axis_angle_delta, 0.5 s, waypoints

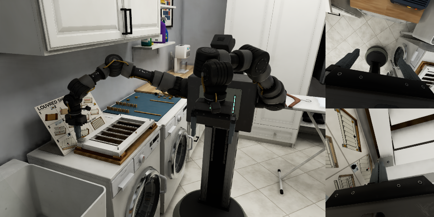R 442 -700 96, 0 0 -100, -2 100 0, 0. L 606 59 335, 0 0 -100, 0 -100 0, 110. Base. Camera 1277 178 692, -85 -37 -37, -40 92 0

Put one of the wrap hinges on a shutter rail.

right position: 0.0 0.0 -0.7; rotation: -0.36 0.60 0.71 0.2; gripper: 0.0
left position: 0.0 0.0 0.0
base: 0.0 0.0 0.0
